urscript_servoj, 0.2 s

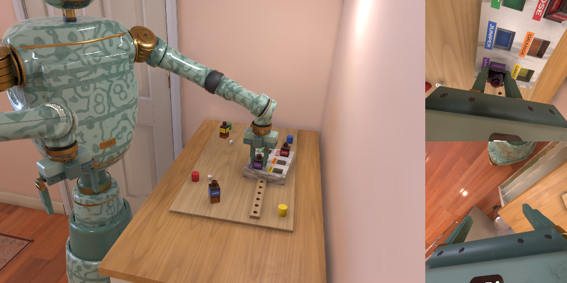R joints 84 57 -93 130 -133 102 -139, 345 -224 1028, 0 0 -100, 0 100 0, 110. L joints 48 46 -46 78 95 -110 -15, 497 379 929, -1 0 -100, 94 33 0, 34. Torso joints 421. Base. Camera 1047 -494 1526, -59 67 -45, 75 66 0
servoj([1.4734, 1.0017, -1.6295, 2.2608, -2.3157, 1.7810, -2.4245]) # right
rq_move(0) # right
servoj([0.8352, 0.8092, -0.8063, 1.3670, 1.6618, -1.9273, -0.2614]) # left
rq_move(176) # left
set_torso([0.421])
set_base([0.000, 0.000, 0.0000])

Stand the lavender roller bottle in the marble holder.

servoj([0.8353, 0.8081, -0.8064, 1.3651, 1.6606, -1.9263, -0.2626]) # left
rq_move(157) # left
set_base([0.000, 0.000, 0.0001])
